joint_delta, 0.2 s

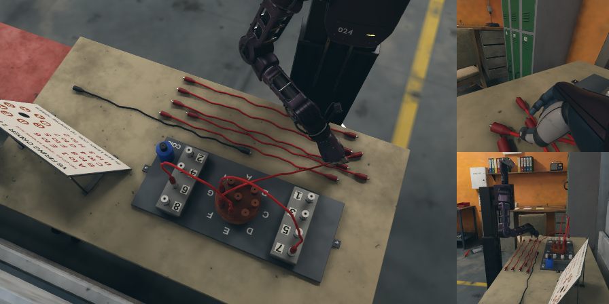R joints -5 21 -42 112 32 -46 25, 289 72 58, -25 54 -80, 90 44 1, 13, tips 13 22 105, 12 57 106, 6 36 62, -8 34 55, -18 33 50. Torso joints 791. Base. Camera 854 -160 1178, -40 -10 -91, -22 98 -1

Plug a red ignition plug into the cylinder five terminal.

R488503498502505511499499t500500500i500500500m500500500r500500500l500500499 B500500500
